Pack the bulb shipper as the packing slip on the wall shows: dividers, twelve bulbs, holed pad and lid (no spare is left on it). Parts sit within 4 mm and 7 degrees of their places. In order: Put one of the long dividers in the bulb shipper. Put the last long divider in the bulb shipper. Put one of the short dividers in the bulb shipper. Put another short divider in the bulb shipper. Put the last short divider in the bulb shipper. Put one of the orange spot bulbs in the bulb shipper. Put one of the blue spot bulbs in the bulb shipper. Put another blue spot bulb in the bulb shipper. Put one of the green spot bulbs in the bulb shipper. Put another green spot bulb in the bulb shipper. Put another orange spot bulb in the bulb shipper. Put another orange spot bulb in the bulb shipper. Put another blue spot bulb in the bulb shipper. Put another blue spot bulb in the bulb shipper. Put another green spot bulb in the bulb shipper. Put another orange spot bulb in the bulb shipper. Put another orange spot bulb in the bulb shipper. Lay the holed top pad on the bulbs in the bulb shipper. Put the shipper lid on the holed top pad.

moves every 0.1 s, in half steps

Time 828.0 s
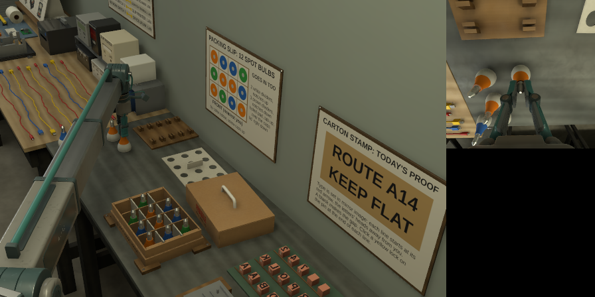C530 R408734678500600500553500415013e407677653

hold
hold
R500490500
R500476500
R500444500
R499416496
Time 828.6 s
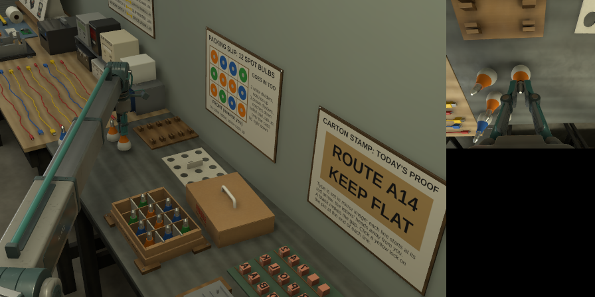C530 R408731678500600500553500415013e407675653

R504392481
R507384461
R514400425
R518426395
R521458372
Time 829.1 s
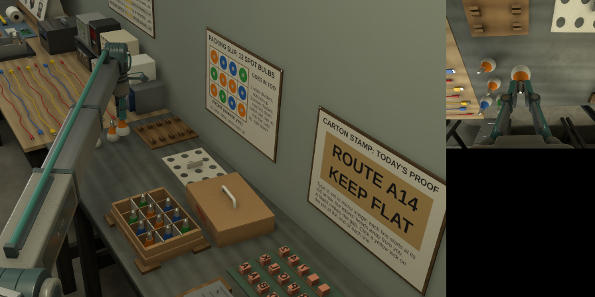C530 R409711668500600500553500415013e408657644

R524482362
R525494357
R527500355
R527502355
R527502355
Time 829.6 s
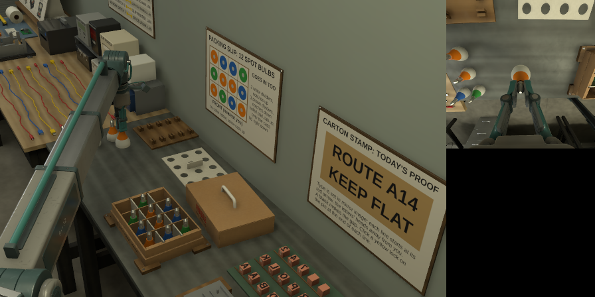C530 R414709641500600500553500415013e413655616

R525502355
R525502355
R525502355
R527502355
R527502355
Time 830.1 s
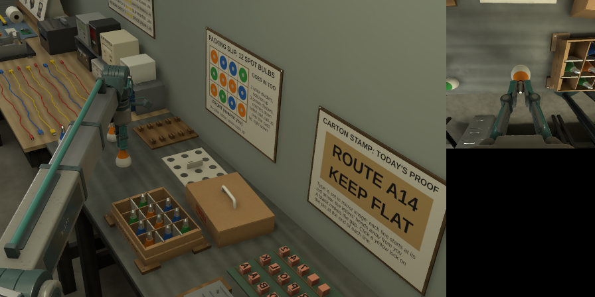C530 R419710613500600500553500415013e417656588

R525502355
R525502353
R525502355
R524502364
R522502378
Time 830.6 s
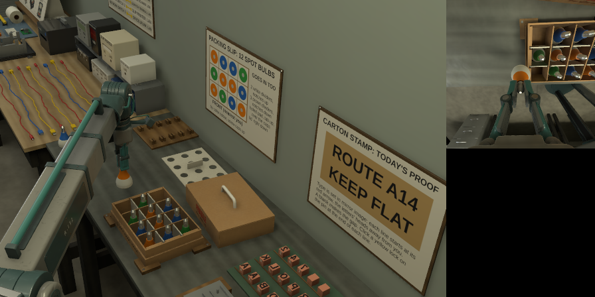C530 R424710585500600500553500415013e420657560

R518502405
R511502434
R505500463
hold
hold
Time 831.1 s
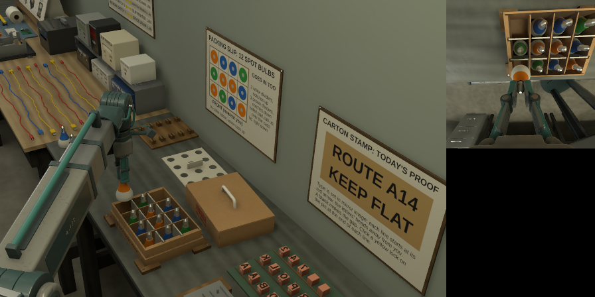C530 R426710571500600500553500415013e422658547

R502500498
hold
hold
hold
R500512500
R500528502
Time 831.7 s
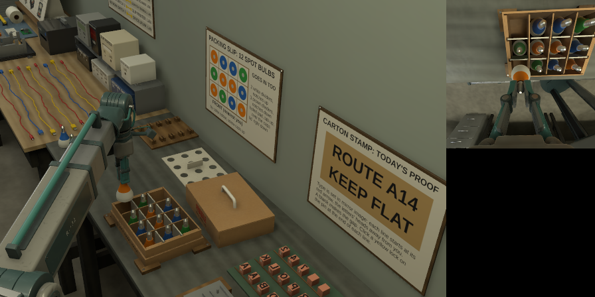C530 R427711571500600500553500415013e422658547

R500556502
R500582502
R500598500
R500600500
R500582500
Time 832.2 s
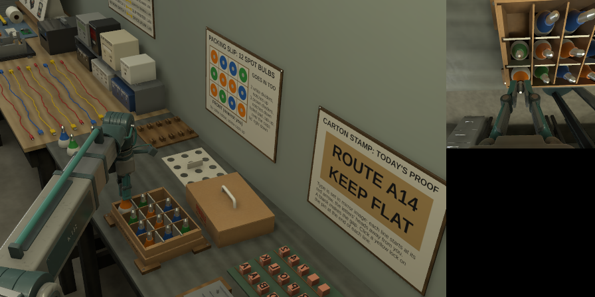C530 R427727571500600500553500415013e422670547

R500560500
R500534500
R500516500500500500515
hold
hold
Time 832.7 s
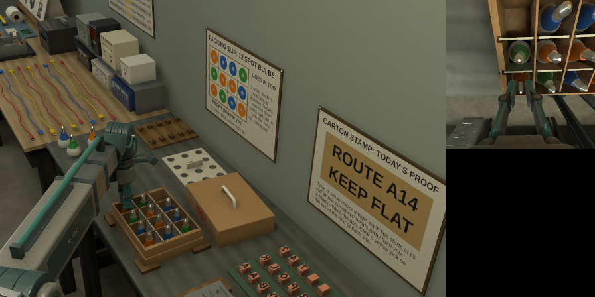C530 R427733571500600500553500415024e422677547

hold
hold
hold
R500488500
R498472502
R495442509
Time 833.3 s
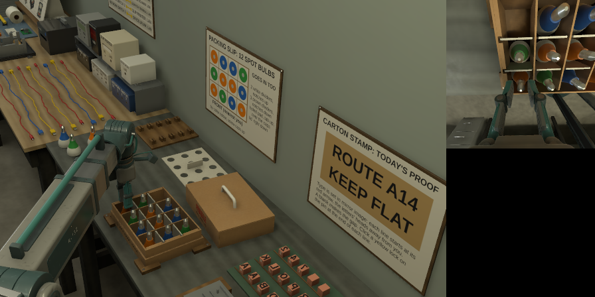C530 R427731572500600500553500415028e422675547

R489422524
R475424558
R460442592
R448468622
R441486635500500500508
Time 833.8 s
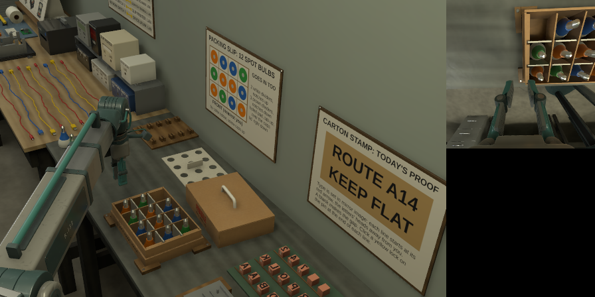C530 R421719586500600500553500415028e418665559

R440496641
R438500641
R438502641
R438504641
R438504641
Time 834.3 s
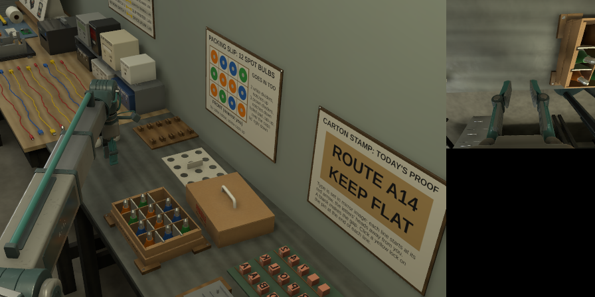C530 R409719613500600499553499415036e408664586

R440504641
R438504641
R438502641
R438502641
R438502641
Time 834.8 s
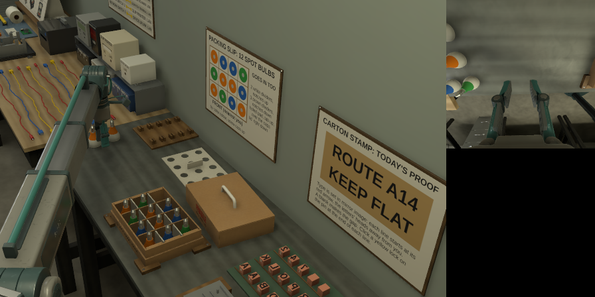C530 R397720641500600499553500415036e398665614

R440504641
R438504641
R438504639
R440502639
R443502633
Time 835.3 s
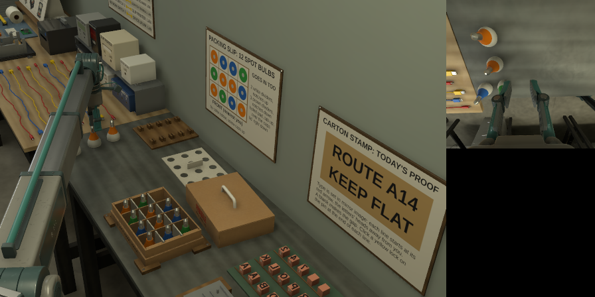C530 R385720668500600499553500415036e388665641

R448502622
R460502596
R471502566
R483502537
hold
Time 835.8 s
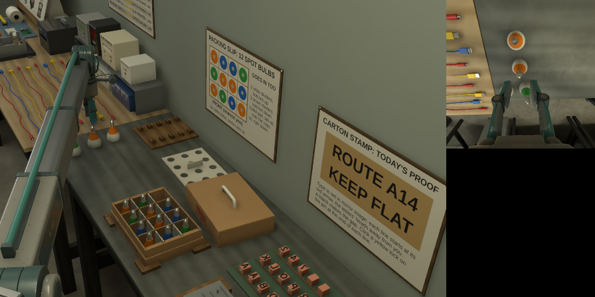C530 R378721684500600500553500415036e381665659

R497500506
hold
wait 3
R500512500
R502526500
R502550502
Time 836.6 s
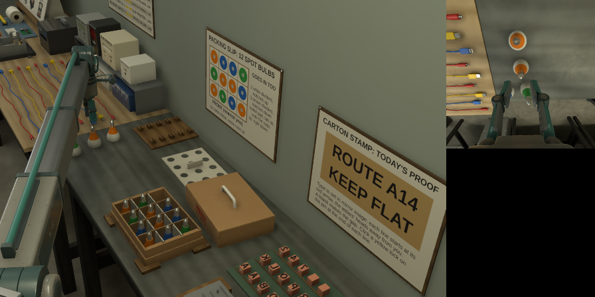C530 R378722684500600500553500415036e380666660

R502566502
R502566502
R500554500500500500464
R500534500
R500518500
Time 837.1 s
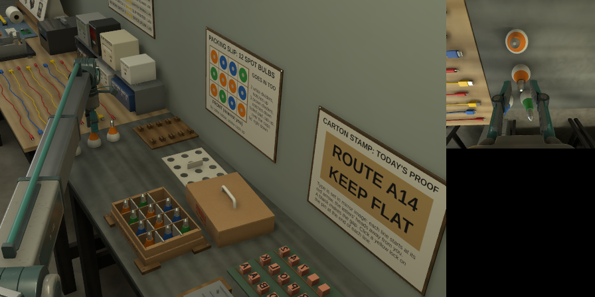C530 R378733685500600500553500415035e381676660

R500508500
hold
hold
R500502500
hold
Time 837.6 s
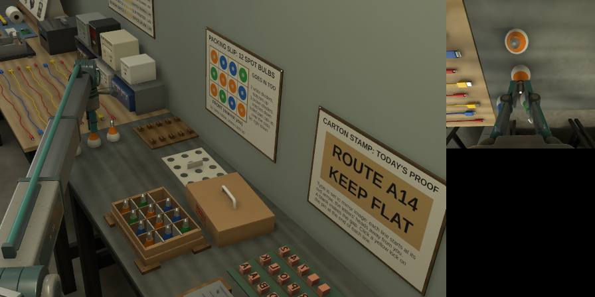C530 R378734685500600500553500415013e381677660

hold
R500490500
R500474500
R500444500
R501414496
R512390482
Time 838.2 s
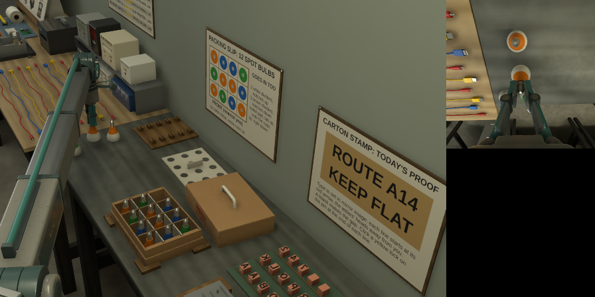C530 R379725684500600500553500415013e381671660

R526384464
R548400437
R565428413
R578460393
R585482384
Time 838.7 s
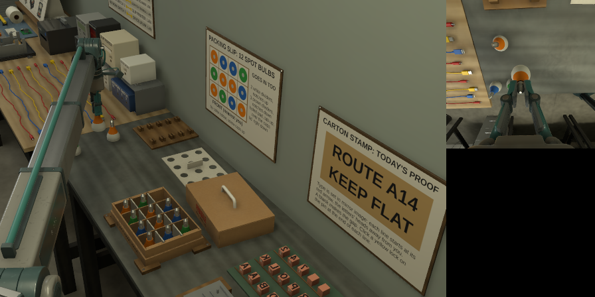C530 R389709670500600500553500415013e389655648

R587494379
R589500379
R589502379
R587502379
R589502379
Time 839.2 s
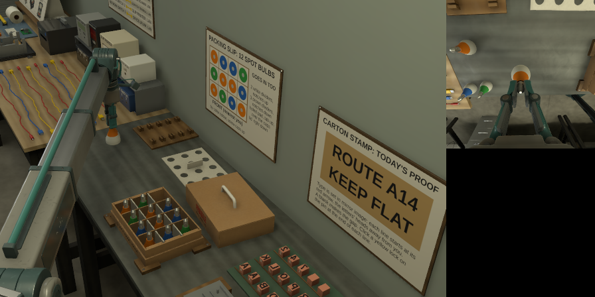C530 R406709647500600500553500415013e404655624

R587502379
R589502379
R587502379
R589502379
R589502379
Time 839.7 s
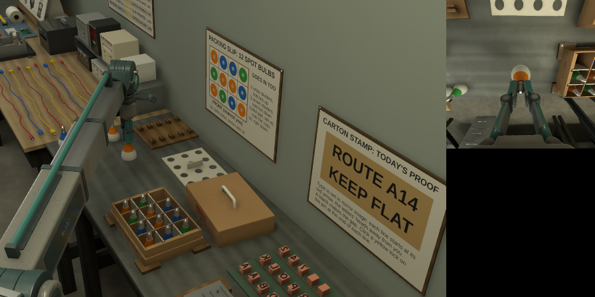C530 R423710623500600500553500415013e419656601

R589502379
R589502379
R587502381
R587502381
R582502388
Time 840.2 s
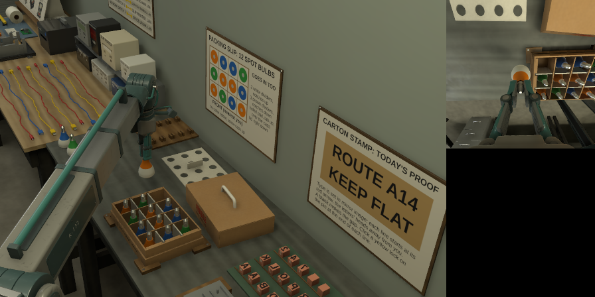C530 R441710600500600500553500415013e434657578

R575502397
R558502420
R541502442
hold
R510500485
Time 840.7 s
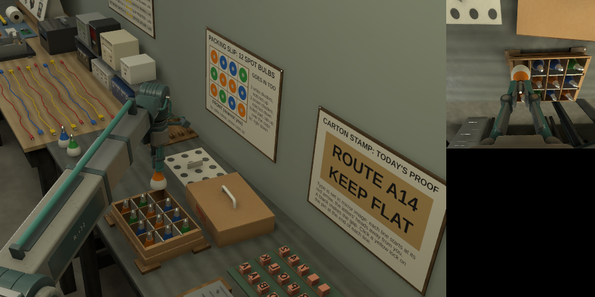C530 R450710587500600500553500415013e443657563

hold
hold
hold
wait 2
R500512500
R500528500
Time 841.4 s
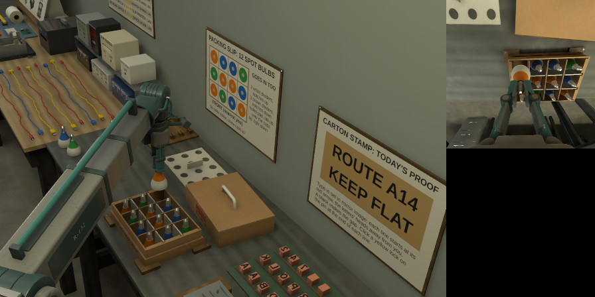C530 R450711586500600500553500415013e443657563

R502558502
R502582502
R502598502
R500600500
R500582500502500500500
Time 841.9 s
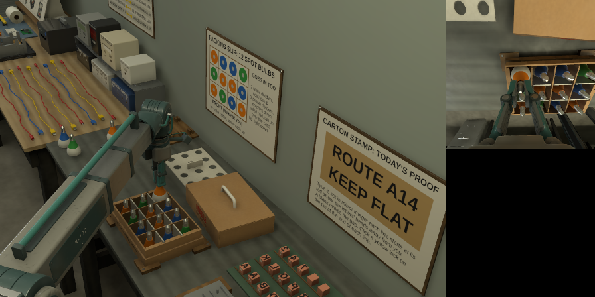C530 R451725586500600500553500415013e443670563

R500560500
hold
R500516500500500500516
hold
hold
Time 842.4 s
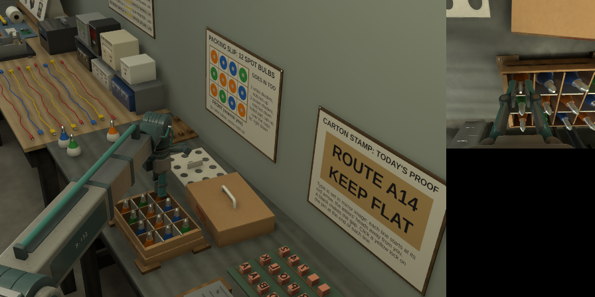C530 R451733586500600500553500415021e443677563

hold
hold
hold
R500488500
R500474500
R503446506
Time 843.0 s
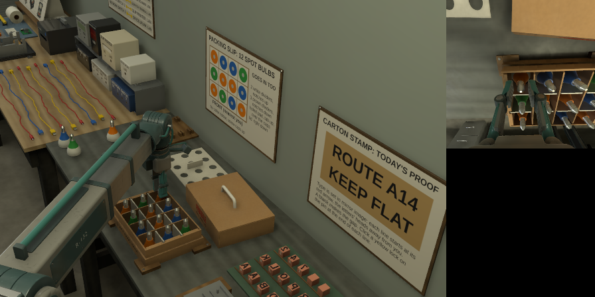C530 R451732587500600500553500415029e443675563

R506426517
R519426550
R531440585500502500500
R544464615
R550484631500504500500
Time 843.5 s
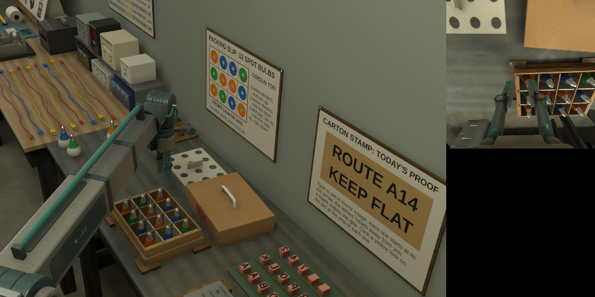C530 R454720597500600500552500415029e447665573

R552496636
R552502636
R552504636500502500500
R551504637
R551508637500504500500
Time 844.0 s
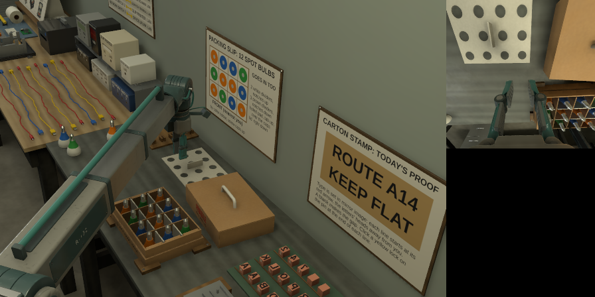C530 R465719623500600500551500414029e457665600

R550512635
R547524623
R540536606502502500500
R528542577
R519538548
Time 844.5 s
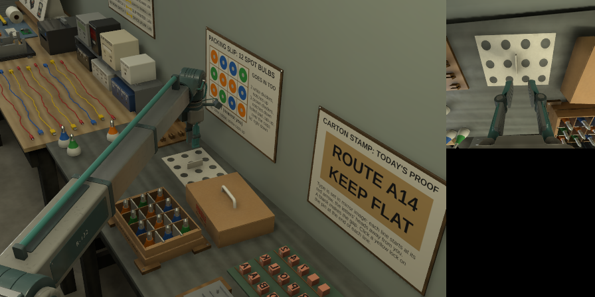C530 R473724646500600500549500413029e466669623

R509526525
hold
hold
hold
hold
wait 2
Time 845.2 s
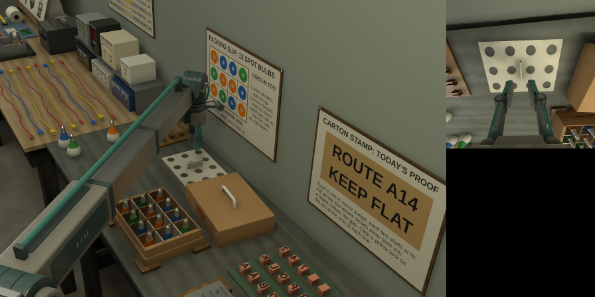C530 R475728649500600500549500413029e467671625

R500510500
R500522500
R498548498
R498568498
R498582498
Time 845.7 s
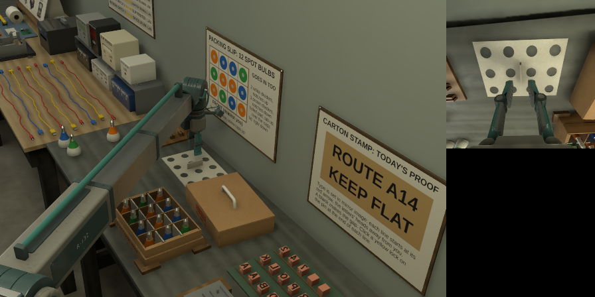C530 R474735649500600500549500413029e467677625

R500582500
R500568500
R500550500500500500471
R500530500
hold
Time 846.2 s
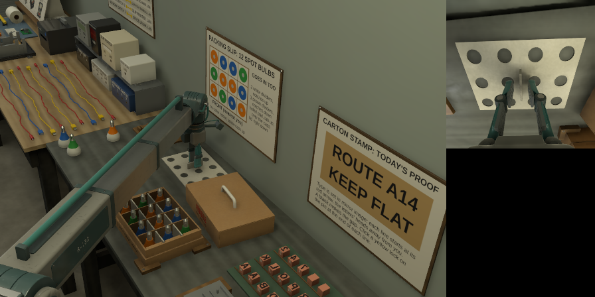C530 R474746649500600500549500413024e466688625

R500508500
R500504500
hold
hold
hold
R500490500
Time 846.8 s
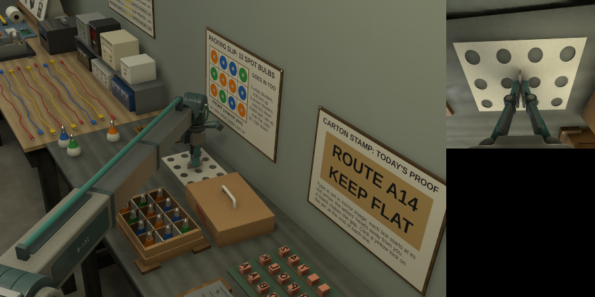C530 R474747649500600500549500413003e466689625

R500476500
R500444500
R500416500
R500388500
R497374492
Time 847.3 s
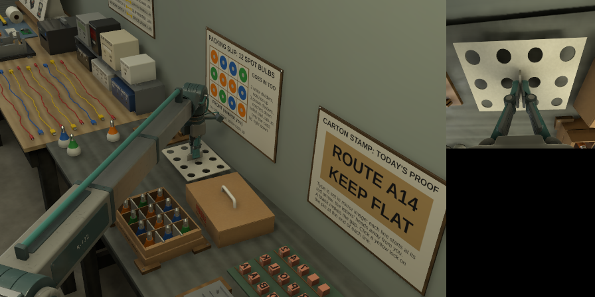C530 R474736649500600500549500413003e466679625

R488392459
R477424418
R468460383
R464482366500498500500
R461496360
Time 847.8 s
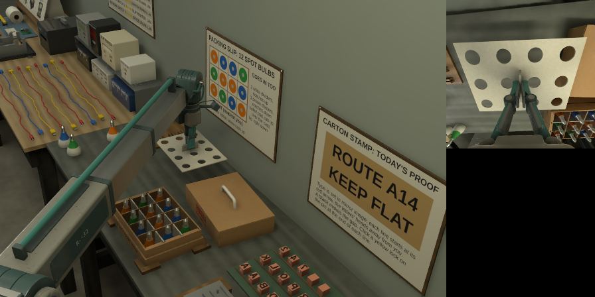C530 R470721634500600501549501413003e462666611

R461500360
R459502358498498500500
R461502358
R461502358498498500500
R461504358500498500500
